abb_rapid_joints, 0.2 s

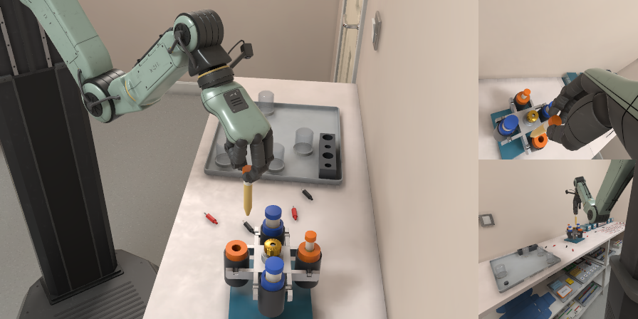R joints -21 30 105 -11 -100 13, 671 206 302, 0 1 -100, 100 4 0, 13, tips 20 38 148, 31 71 150, 8 70 150, -13 51 67. Torso joints 816. Base. Camera 1317 -233 883, -68 44 -58, 54 84 0
MoveAbsJ [-21.0,29.8,105.4,-10.9,-99.5,13.5], vmax, fine, tool0;
g_MoveTo 12.6;
Set_thumb [19.7,38.4,148.3];
Set_index [31.2,70.6,149.9];
Set_middle [8.0,69.6,149.9];
Set_ring [-13.4,51.5,67.2];
Set_torso [816.5];
Set_base [0.0,0.0,0.0];

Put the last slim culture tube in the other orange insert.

MoveAbsJ [-17.8,30.5,104.1,-11.1,-98.5,13.2], vmax, fine, tool0;
g_MoveTo 0.1;
Set_thumb [20.8,49.7,144.9];
Set_index [29.9,64.3,147.9];
Set_middle [7.4,63.6,147.8];
Set_ring [-13.3,50.6,67.7];
